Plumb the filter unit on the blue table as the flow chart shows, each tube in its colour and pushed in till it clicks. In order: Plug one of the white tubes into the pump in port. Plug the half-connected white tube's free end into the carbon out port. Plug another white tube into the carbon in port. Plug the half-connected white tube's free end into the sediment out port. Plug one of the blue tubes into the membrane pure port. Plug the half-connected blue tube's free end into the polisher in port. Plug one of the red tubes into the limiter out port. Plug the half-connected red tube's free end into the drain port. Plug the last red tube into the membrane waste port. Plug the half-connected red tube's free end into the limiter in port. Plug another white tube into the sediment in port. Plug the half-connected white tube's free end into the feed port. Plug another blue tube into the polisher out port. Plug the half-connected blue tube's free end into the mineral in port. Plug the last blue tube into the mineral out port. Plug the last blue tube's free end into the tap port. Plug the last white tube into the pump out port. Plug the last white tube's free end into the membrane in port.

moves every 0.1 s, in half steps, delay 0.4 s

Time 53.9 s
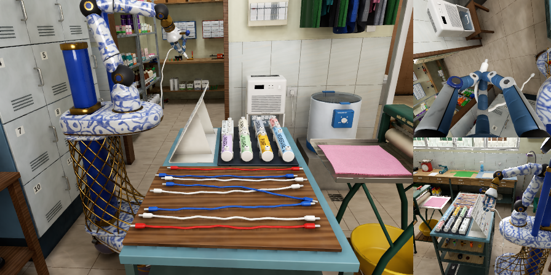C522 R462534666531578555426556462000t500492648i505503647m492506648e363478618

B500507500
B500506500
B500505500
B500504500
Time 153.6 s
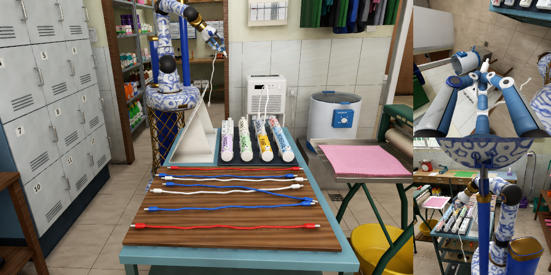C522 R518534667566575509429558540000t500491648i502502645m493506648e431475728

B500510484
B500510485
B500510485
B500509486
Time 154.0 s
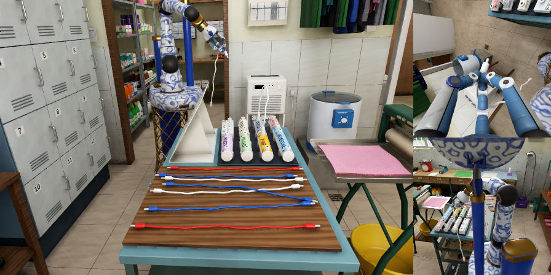C522 R519534664566575505431558543000t500491648i502502645m493506648e436475730

B500508487
B501507489
B501507490
B500506491
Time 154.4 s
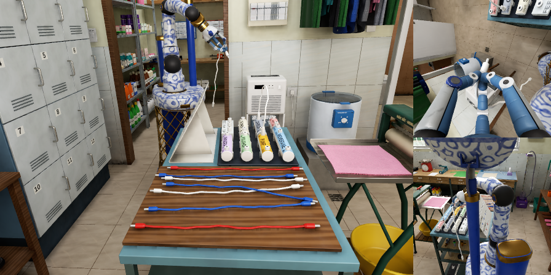C522 R520534662567575503433558546000t500491648i502502645m493506648e440475731

B500505492
B500504493
B500503494
B500502496
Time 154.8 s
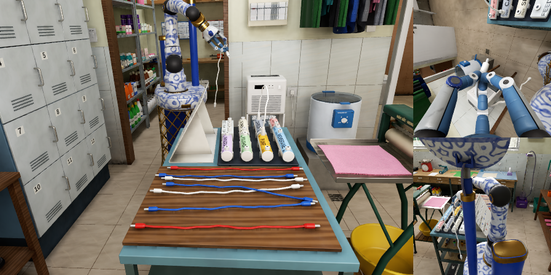C522 R521534659567575500435558549000t500491648i502502645m493506648e443475731

hold
B500502497
B500509487
B500520470
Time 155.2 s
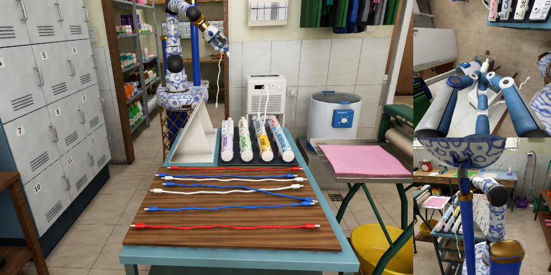C522 R522534658567575499436558550000t500491648i502502645m493506648e445475731

B501529454
B502534445
B502534445
B501530453
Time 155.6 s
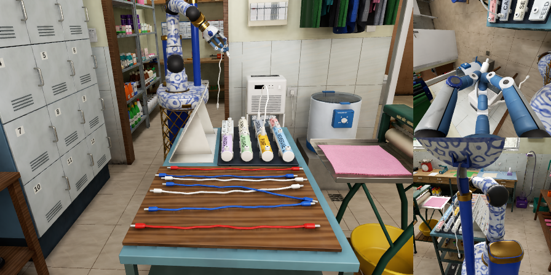C522 R521534657567574498437558551000t500491648i502502645m493506648e447475732

B500520468
Ri487492491m518488488 B500509487
Ri488493492m517488489
B501502501
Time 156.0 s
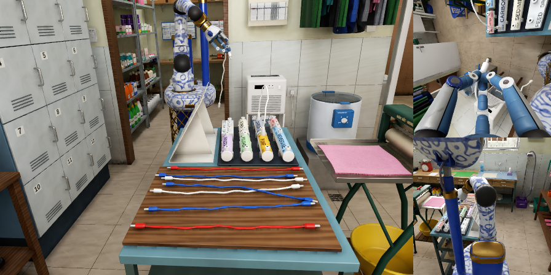C522 R524534648565575488445558560000t500491648i502502645m493506648e460475733

B501503500
B502504500
B502505500
B502506500
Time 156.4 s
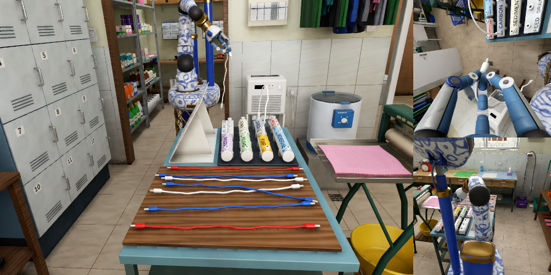C522 R524534644565575484448558563000t500491648i502502645m493506648e466475732

B503507500
B503508500
B503509500
B503510500
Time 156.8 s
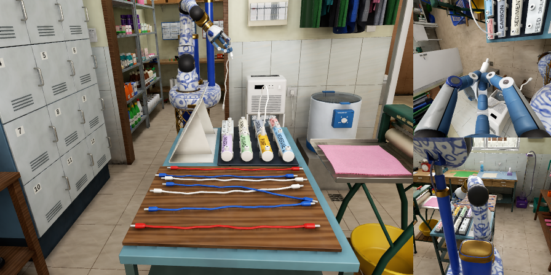C522 R526534643565575484448558563000t500491648i502501645m493506648e467475732

B504510500
B504510500
B504510500
B504510500
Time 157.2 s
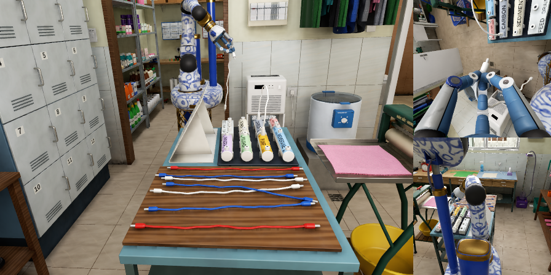C522 R529534642565575484448558563000t500491648i502501645m493506648e471475730

B504510500
B503510500
B503509499
B503509499
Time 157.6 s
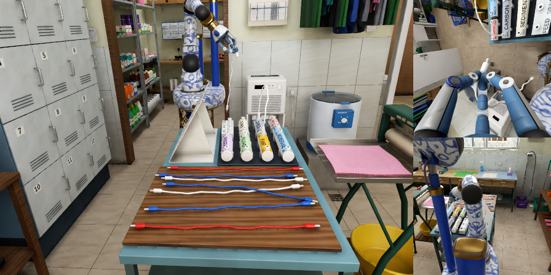C522 R533534640565575484448558563000t500491648i502501645m493506648e475475729

B503508500
B503507500
B502506500
B501505500
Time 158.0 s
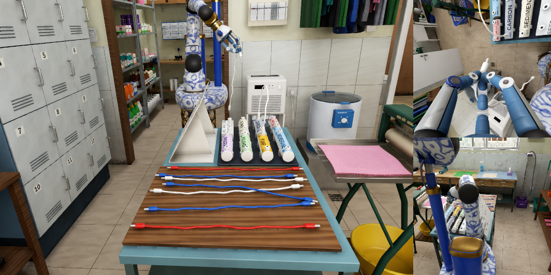C522 R537534639565575484448558563000t500491648i502501645m493506648e479475727

B501504500
hold
hold
B503506500
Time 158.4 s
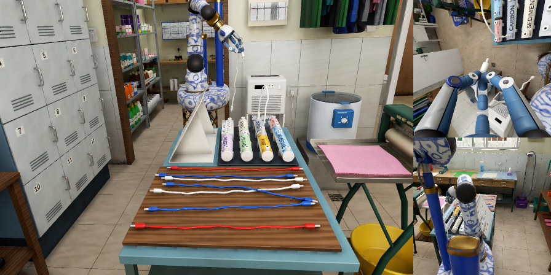C522 R540534637565575484448558563000t500491648i502501645m493506648e482475726

B506517500
B509524499
Rt500516491i487492490m518488487 B507520499
Rt500515492i488493492m517488489
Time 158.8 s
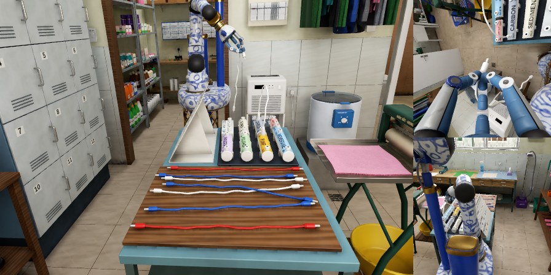C522 R541534637565575484448558563000t500491648i502501645m493506648e483475726

hold
hold
hold
Rm517488488
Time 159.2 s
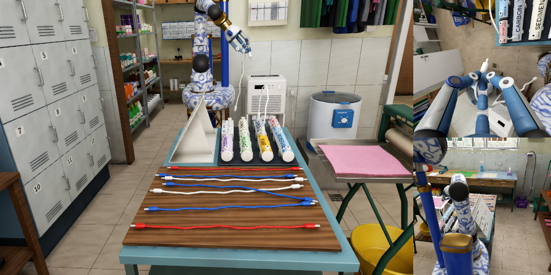C522 R549535634564575484448558563000t500491648i502501645m493506648e491475722

hold
hold
hold
hold
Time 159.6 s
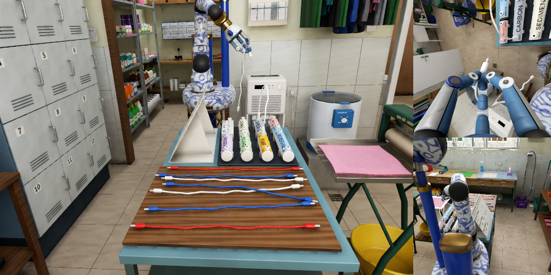C522 R549534634565575484448558563000t500491648i502501645m493506648e491475722

hold
hold
hold
hold
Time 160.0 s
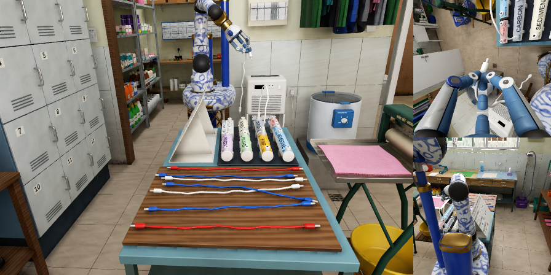C522 R549534634565575484448558563000t500491648i502501645m493506648e491475722

hold
hold
hold
hold
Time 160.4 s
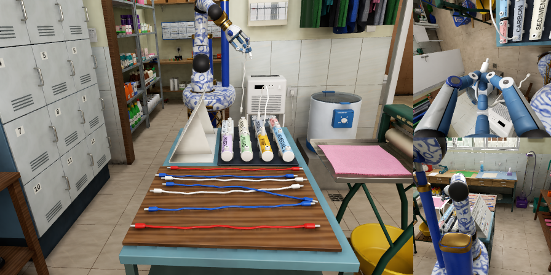C522 R549534634565575484448558563000t500491648i502501645m493506648e491475722

hold
hold
hold
hold
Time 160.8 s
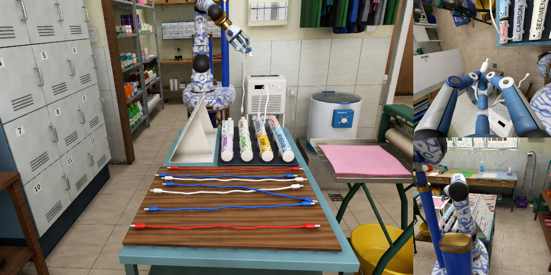C522 R549534634565575484448558563000t500491648i502501645m493506648e491475722

hold
hold
hold
hold
